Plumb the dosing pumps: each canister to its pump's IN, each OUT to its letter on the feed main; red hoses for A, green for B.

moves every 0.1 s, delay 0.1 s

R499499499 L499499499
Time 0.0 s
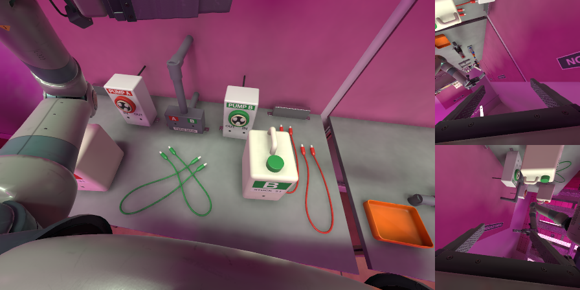C555 R605536308417507555446510417128e648611249 L502511336595507531474461588128e401577342

R499497499 L499497499
R499492499e500493501 L499492499e500494500
R499484499e500485501 L499484498e500487499
R498475498e500477501 L498476498e500479500
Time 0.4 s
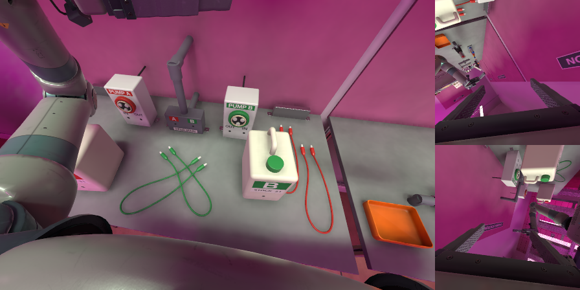C555 R605535308417507555446509417128e648611249 L502511336595507531474461588128e401577342

R498469498e502471501 L498470498e501472501
R498468498e503470501 L498469499e501472501
R499471499e501472501 L499471499e501474501
R499473499e500474501 L499473499e501476500
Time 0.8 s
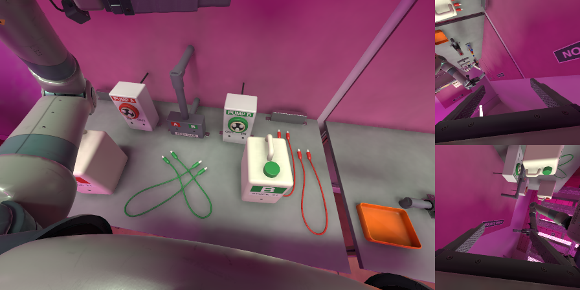C555 R605534308417507555446510417128e649611249 L502509336595507531474461588128e402577343

R499474499e499475501 L499474499e501477500
R499473499e500475501 L498473499e500476500
R499475499e500476500 L498475498e500478499
R499476499e499476500 L498476498e500479499
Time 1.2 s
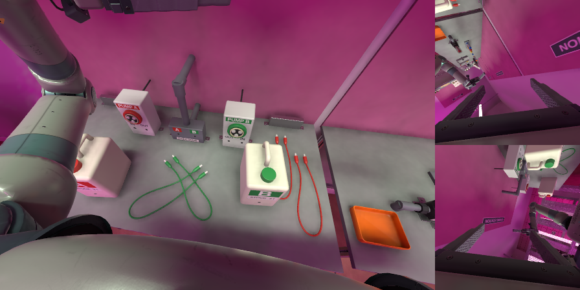C555 R605534308417507555446510417128e649611249 L502509336595507531474461588128e402576343

R498475499e499476500 L499475499e500478499
R498475499e498476501 L499476499e500479499
R498480499e496481500 L499481499e500484497
R499488498 L498489498
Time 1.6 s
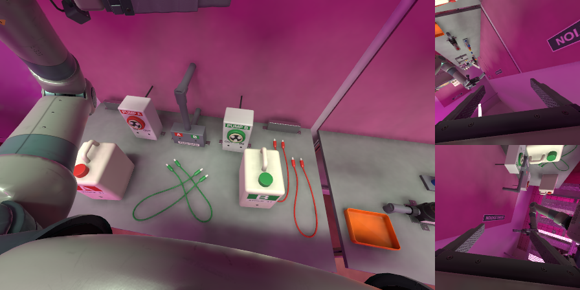C555 R605534308417507555446509417128e649611249 L502510336595507531474461588128e402577342

hold
L499498499
hold
hold
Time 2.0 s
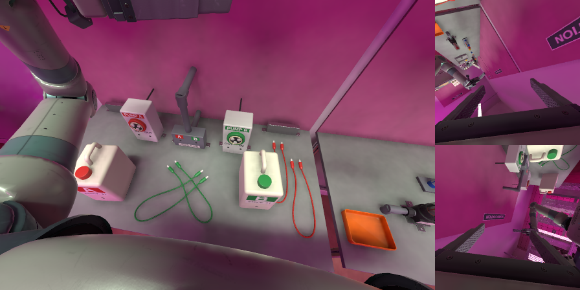C555 R605536308417507555446510417128e648611248 L502511336595507531474461588128e401577342

hold
R494498499498497502460 L499498495498503499460
R490498499496494504460 L500498492495507498460
R485497500492490506460 L502497488491511497460
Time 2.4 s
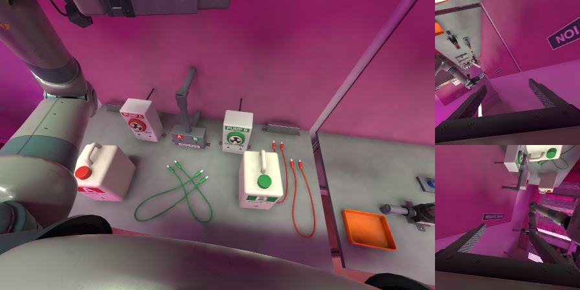C555 R604535308416507553447508415107e648611249 L502511335595507530475462589104e402577342

R481496501489488508460 L504496486488515496460
R480496501487487510460 L504496483487517496460
R480496501486487512478 L504495482486518495476
R482496501486488512500 L502494483485517495500
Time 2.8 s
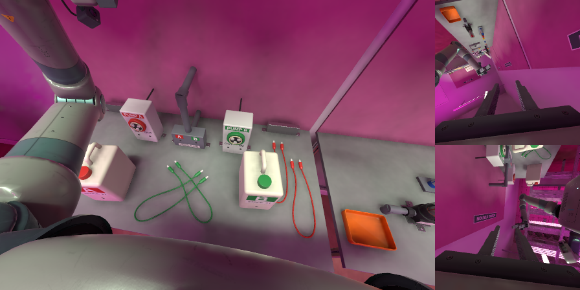C555 R598535308408504540460491409031e648610251 L504510330599506511491476597032e405581342

R483496502485489512500 L500492484484516496500
R485497503484491512500 L499492485484516496500
R487498504483492512500 L498491485484516496500
R488498505483493512500 L498491485484516496500
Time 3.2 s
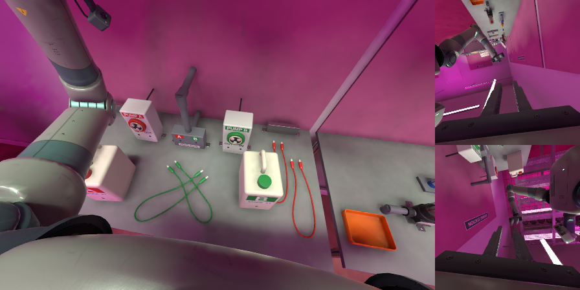C555 R593534309404496527476468408031e647611253 L504508325600500490510496599031e411586342

R489498507483494512500 L497490487483515496500
R490499507482494512500 L496489488483515496500
R491499508482495512500 L495488490482514496500
R492500509482496512500 L494487490482514497500
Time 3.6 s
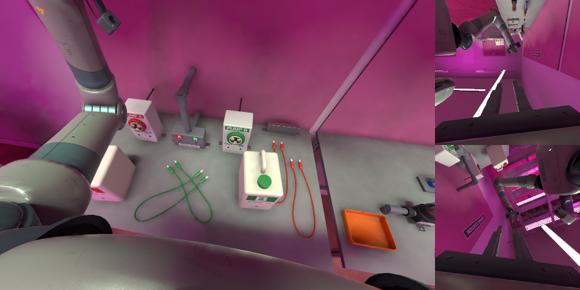C555 R589533312403487521489446417031e646613252 L504504321596491472529515595031e417591342

R493500511481498511500e495507496 L494488491482514497500e520513498
R493501511481498511500e496507494 L493487493482514497500e521514498
R494502512481499511500e497506492 L493487495482513497500
R495503513481499511500 L493486497481513497500
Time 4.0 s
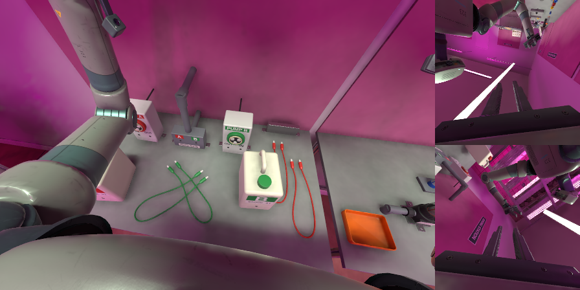C555 R587534316405479522501427432031e644615250 L502500318589480459545534583031e423595342

R496504513481500511500 L493486498481512498500
R497505514481501511500 L493486498481512498500
R497505514480501511500 L492485499481512498500
R498506515480502510500 L492486502480512498500
